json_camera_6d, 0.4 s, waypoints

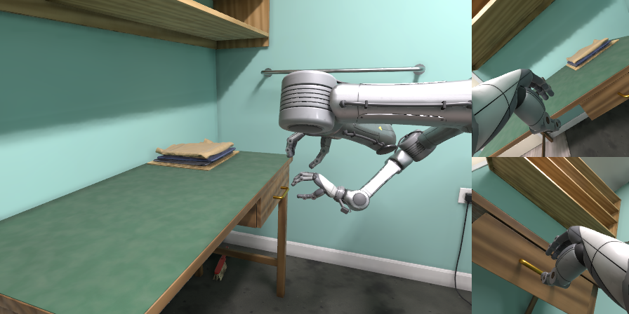R 251 133 1263, -85 30 43, -37 -93 -9, 39, tips 14 23 134, 25 79 136, 6 78 135, -12 78 131. L 204 4 953, -38 83 40, 83 50 -25, 54, tips 13 -16 134, 25 -86 135, 7 -86 135, -11 -86 132. Base. Camera 1171, -1 -97 -25
{"right": {"position": [0.251, 0.133, 1.263], "rotation": [-0.374, 0.235, -0.897, -0.369, -0.925, -0.089], "gripper": 0.039, "thumb": [0.014, 0.023, 0.134], "index": [0.025, 0.079, 0.136], "middle": [0.006, 0.078, 0.135], "ring": [-0.012, 0.078, 0.131]}, "left": {"position": [0.204, 0.004, 0.953], "rotation": [0.408, -0.233, 0.883, 0.829, 0.500, -0.251], "gripper": 0.054, "thumb": [0.013, -0.016, 0.134], "index": [0.025, -0.086, 0.135], "middle": [0.007, -0.086, 0.135], "ring": [-0.011, -0.086, 0.132]}, "base": [0.000, 0.000, 0.000]}

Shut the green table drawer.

{"right": {"position": [0.290, 0.093, 1.243], "rotation": [-0.367, 0.235, -0.900, -0.488, -0.872, -0.028], "gripper": 0.039, "thumb": [0.014, 0.023, 0.134], "index": [0.025, 0.078, 0.136], "middle": [0.007, 0.079, 0.135], "ring": [-0.012, 0.078, 0.131]}, "left": {"position": [0.204, 0.004, 0.953], "rotation": [0.407, -0.233, 0.883, 0.829, 0.500, -0.251], "gripper": 0.054, "thumb": [0.013, -0.016, 0.134], "index": [0.025, -0.086, 0.135], "middle": [0.007, -0.086, 0.135], "ring": [-0.011, -0.087, 0.132]}, "base": [0.000, 0.000, 0.000]}
